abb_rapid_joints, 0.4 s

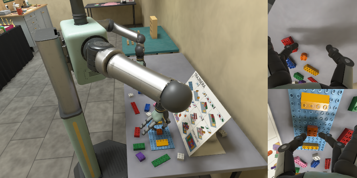R joints 78 70 -114 129 -61 -23 -27, 320 -304 803, 0 4 -100, -98 17 0, 31, tips 0 -25 145, 23 102 129, 0 24 147, -23 102 129. L joints 77 49 -99 103 -74 -13 -13, 476 259 820, 0 1 -100, 92 40 0, 76, tips 0 48 145, 23 -102 129, 0 -46 146, -23 -101 131. Torso joints 760. Base. Camera -56 -893 1558, 31 77 -57, 91 -41 -6
T_ROB_R: MoveAbsJ [78.4,69.9,-114.1,128.8,-61.4,-23.3,-26.9], vmax, fine, tool0;
T_ROB_R: g_MoveTo 31.4;
T_ROB_R: Set_thumb [0.0,-25.0,144.7];
T_ROB_R: Set_index [23.0,102.3,129.2];
T_ROB_R: Set_middle [0.0,24.1,146.5];
T_ROB_R: Set_ring [-23.0,102.3,129.2];
T_ROB_L: MoveAbsJ [77.4,48.5,-99.2,103.2,-73.8,-12.8,-13.1], vmax, fine, tool0;
T_ROB_L: g_MoveTo 76.2;
T_ROB_L: Set_thumb [0.0,47.6,144.5];
T_ROB_L: Set_index [23.0,-102.3,129.3];
T_ROB_L: Set_middle [0.0,-46.3,146.2];
T_ROB_L: Set_ring [-23.0,-100.5,131.1];
Set_torso [760.1];
Set_base [0.0,0.0,0.0];

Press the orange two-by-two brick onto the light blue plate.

T_ROB_R: MoveAbsJ [76.2,67.4,-111.2,128.8,-65.7,-24.7,-41.7], vmax, fine, tool0;
T_ROB_R: g_MoveTo 0.5;
T_ROB_R: Set_thumb [0.0,-8.8,141.7];
T_ROB_R: Set_index [23.0,99.5,132.0];
T_ROB_R: Set_middle [0.0,2.5,140.8];
T_ROB_R: Set_ring [-23.0,99.5,132.0];
T_ROB_L: MoveAbsJ [77.3,48.6,-99.2,103.3,-73.8,-12.9,-13.1], vmax, fine, tool0;
T_ROB_L: Set_thumb [0.0,47.8,144.5];
T_ROB_L: Set_index [23.0,-101.8,129.8];
T_ROB_L: Set_middle [0.0,-46.7,146.2];
T_ROB_L: Set_ring [-23.0,-103.6,128.0];
Set_base [0.1,0.1,0.0];
